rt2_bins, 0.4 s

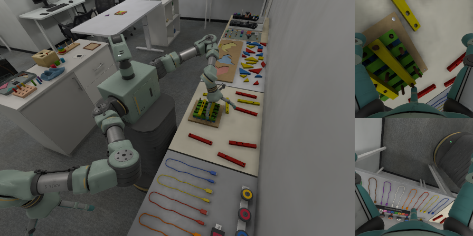R 165 -587 197, 0 0 -100, 0 100 0, 142, tips 0 -108 127, 96 55 129, -96 55 129. L 448 259 70, 34 5 -94, 93 16 34, 142, tips 0 100 135, 87 -49 135, -87 -49 135. Base. Camera 621 -488 838, -36 55 -75, 87 49 -5

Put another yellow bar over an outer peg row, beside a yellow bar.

0 128 128 128 128 128 128 0 128 128 128 128 128 128 128 128 128 130 133 154 128 126 129 0 128 128 128 128 127 128 129 128 128 128 128 128
